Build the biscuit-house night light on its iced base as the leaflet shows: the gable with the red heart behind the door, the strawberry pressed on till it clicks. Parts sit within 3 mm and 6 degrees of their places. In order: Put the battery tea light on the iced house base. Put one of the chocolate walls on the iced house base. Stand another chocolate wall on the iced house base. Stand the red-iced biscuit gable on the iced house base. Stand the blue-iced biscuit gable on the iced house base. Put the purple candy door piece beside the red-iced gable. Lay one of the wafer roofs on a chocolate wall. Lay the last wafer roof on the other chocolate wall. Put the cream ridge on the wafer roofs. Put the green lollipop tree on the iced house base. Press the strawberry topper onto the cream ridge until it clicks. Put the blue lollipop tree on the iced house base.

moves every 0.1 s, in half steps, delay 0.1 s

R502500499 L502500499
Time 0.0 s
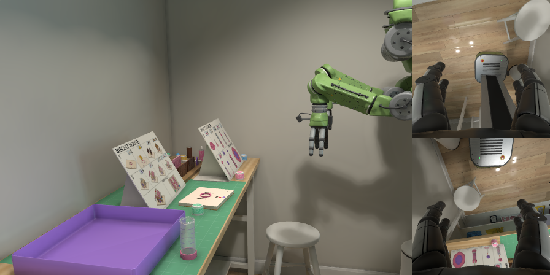C509 R636563655500600500457500410126t518426647i518574647m482574647r482426647e707528643 L611574595500600500543500590126t518574647i518426647m482426647r482574647e672529551

R502494499 L502494499
R502480499e500482500 L502482499e500482500
R502470499e500470500 L502470499e500470500
R502470499e500472500 L502470499e500470500
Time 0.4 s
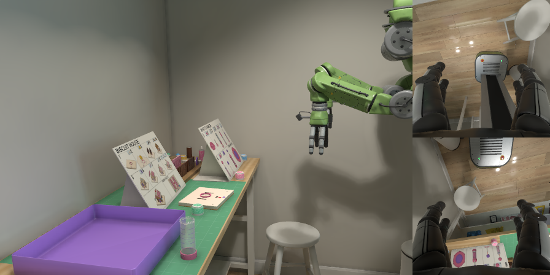C509 R636560655500600500457500410126t518426647i518574647m482574647r482426647e707526643 L611571595500600500543500590126t518574647i518426647m482426647r482574647e671528551

R502484499e500484500 L502484499e500484500
hold
hold
hold
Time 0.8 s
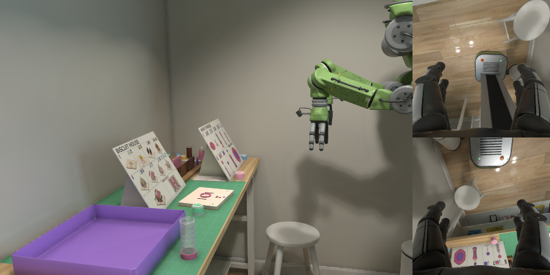C509 R636557655500600500457500410126t518426647i518574647m482574647r482426647e707522643 L611568595500600500543500590126t518574647i518426647m482426647r482574647e671524551

hold
B501502500
B506510502
B513522505
B520534508
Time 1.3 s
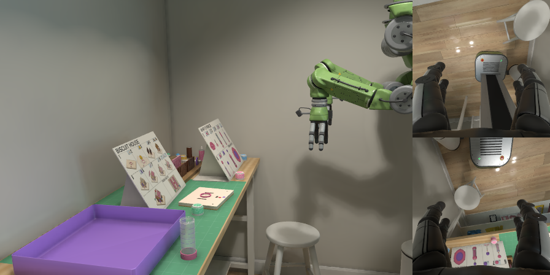C509 R635557654500600500457500410126t518426647i518574647m482574647r482426647e705522642 L610568595500600500543500590126t518574647i518426647m482426647r482574647e670524550

B525543510
B529549512
B531552512
B530551512
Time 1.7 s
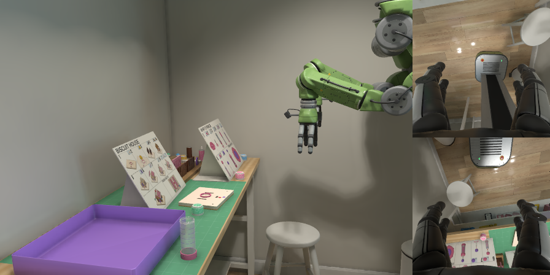C509 R616557640500600500460500408126t518426647i518574647m482574647r482426647e687522631 L593568580500600500540500592126t518574647i518426647m482426647r482574647e655524538

B526545510
B521536508
B515525506
B507513504
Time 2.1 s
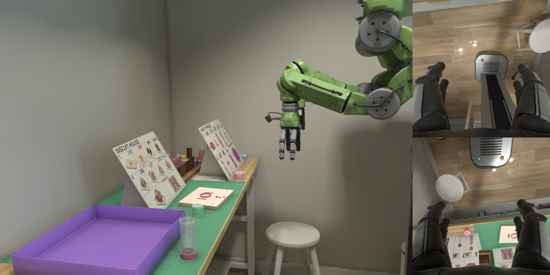C509 R595557624501600500463501407126t518426647i518574647m482574647r482426647e668522618 L573569563501600501537499593126t518574647i518426647m482426647r482574647e638524524

B504503502
B508500503
B516500507
B524502511
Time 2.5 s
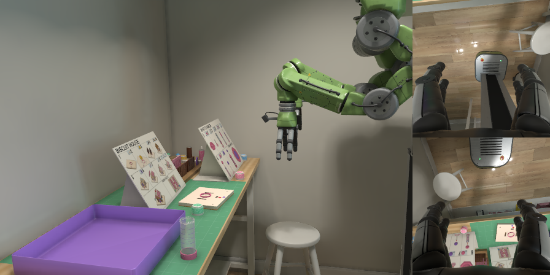C509 R592557622500600500463500407126t518426647i518574647m482574647r482426647e663522616 L571568561500600500537500593126t518574647i518426647m482426647r482574647e634524521

L487504496 B532503514
B538503517
B544504520
B549504522
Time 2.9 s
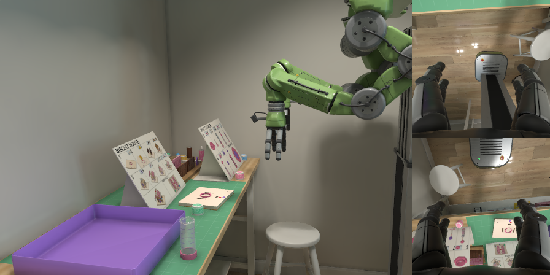C509 R577557623500600500467500406126t518426647i518574647m482574647r482426647e648522619 L559568560500600500533500595126t518574647i518426647m482426647r482574647e623524524

B553504524
B556504526
R500500500 B558505527
B560506527
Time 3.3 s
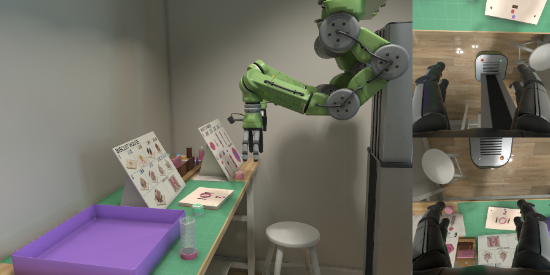C509 R551557623500600500474500403126t518426647i518574647m482574647r482426647e623522624 L538568559500600500526500597126t518574647i518426647m482426647r482574647e605524527

B560506527
B560505527
B558505527
B555505525
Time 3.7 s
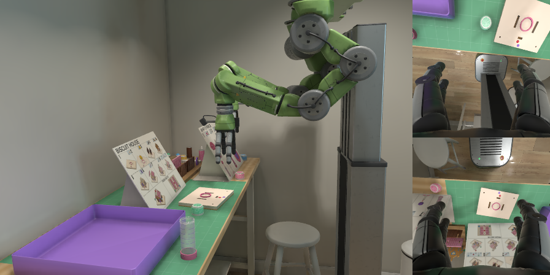C509 R521557619500600500482500402126t518426647i518574647m482574647r482426647e593522627 L513568555500600500518500598126t518574647i518426647m482426647r482574647e583524529

B550504523
B545503521
B540503519
B535503515
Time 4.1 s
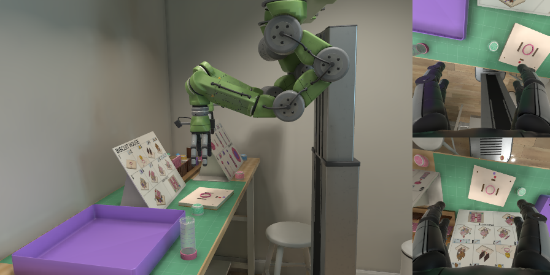C509 R496557615500600500489500401126t518426647i518574647m482574647r482426647e568522628 L492568550500600500511500599126t518574647i518426647m482426647r482574647e565524529

B528502512
B520501509
B512501506
hold
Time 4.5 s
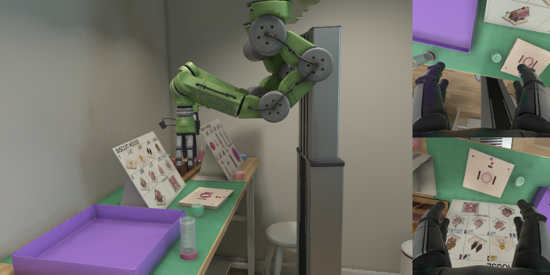C509 R482558612500600500493500400126t518426647i518574647m482574647r482426647e553522627 L481568547500600500507500600126t518574647i518426647m482426647r482574647e554524529

hold
hold
hold
hold
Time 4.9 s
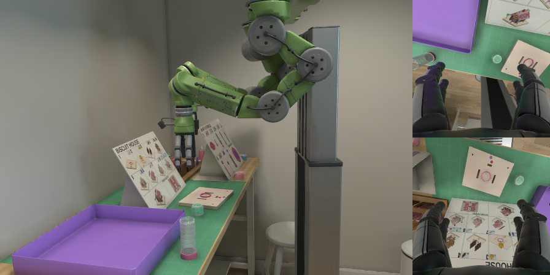C509 R482557611500600500493500400126t518426647i518574647m482574647r482426647e552522627 L481568547500600500507500600126t518574647i518426647m482426647r482574647e553524528

hold
hold
hold
hold
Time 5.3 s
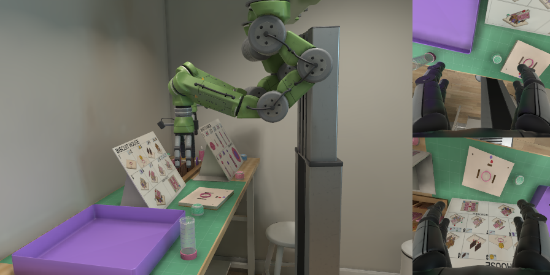C509 R481557612500600500493500400126t518426647i518574647m482574647r482426647e552522627 L480568547500600500507500600126t518574647i518426647m482426647r482574647e553524528

hold
E490503
E465512
E431524
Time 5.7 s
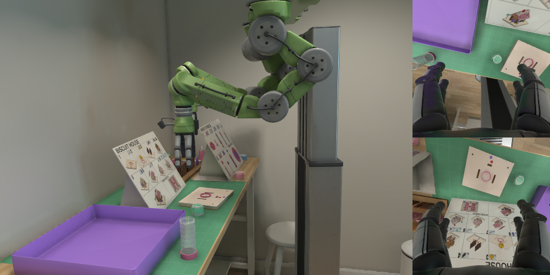C509 R482557611500600500493500400126t518426647i518574647m482574647r482426647e552522627 L481568547500600500507500600126t518574647i518426647m482426647r482574647e553524528

E401534
E386539
E390537
E414529
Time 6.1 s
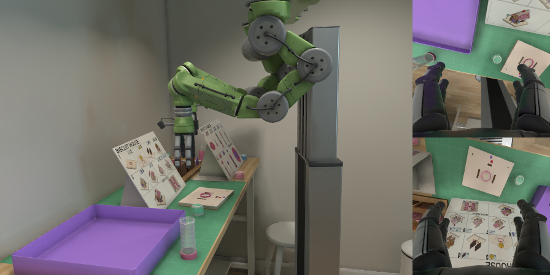C509 R481557612500600500493500400126t518426647i518574647m482574647r482426647e552522627 L480568547500600500507500600126t518574647i518426647m482426647r482574647e553524528

E448518
hold
hold
hold
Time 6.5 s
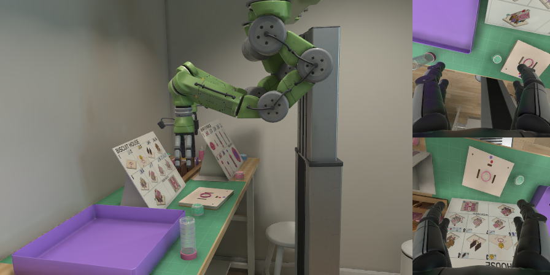C509 R482557612500600500493500400126t518426647i518574647m482574647r482426647e552522627 L480568547500600500507500600126t518574647i518426647m482426647r482574647e553524528

hold
hold
hold
R500502507t500504500i500496500m500496500r500504500 L491502494500498500500
R495504515502500499500t500509500i500491500m500491500r500509500 L477504486500494500500e477514505
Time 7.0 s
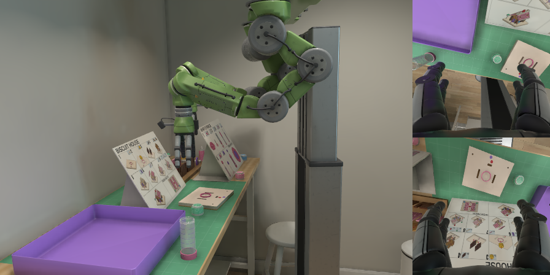C509 R482557612500600500493500400126t518426647i518574647m482574647r482426647e552522627 L480568547500600500507500600126t518574647i518426647m482426647r482574647e553524528

R487508529503500498500t500512500i500489500m500489500r500511500 L454510472500486500500
R482512544506502499500t500510500i500489500m500489500r500511500 L437514455500480500500
R477514559506502499500t500507500i500489500m500489500r500511500 L429516435500474500500
R475518570505502497500t500505500i500489500m500489500r500511500 L436516420498470501500
